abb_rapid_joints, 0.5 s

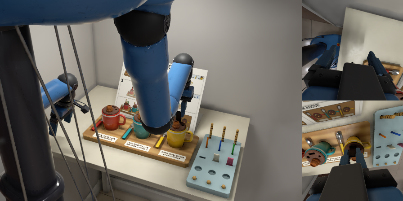R joints -15 16 90 0 -107 2, 517 -97 163, 0 0 -100, 23 -97 0, 21. L joints 6 -33 124 -16 -94 97, 217 294 102, -7 27 -96, 97 24 0, 94. Torso joints 845. Base. Camera -432 -582 843, 72 47 -51, 56 -83 3
T_ROB_R: MoveAbsJ [-15.3,16.2,90.4,-0.2,-106.6,2.0], vmax, fine, tool0;
T_ROB_R: g_MoveTo 21.1;
T_ROB_L: MoveAbsJ [6.4,-32.9,124.5,-16.2,-93.8,97.0], vmax, fine, tool0;
T_ROB_L: g_MoveTo 93.6;
Set_torso [845.0];
Set_base [0.0,0.0,0.0];

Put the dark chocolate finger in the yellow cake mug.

T_ROB_R: MoveAbsJ [-15.3,16.2,87.8,-0.2,-103.8,1.9], vmax, fine, tool0;
T_ROB_R: g_MoveTo 17.5;
T_ROB_L: MoveAbsJ [6.4,-32.8,124.5,-16.2,-93.8,96.9], vmax, fine, tool0;
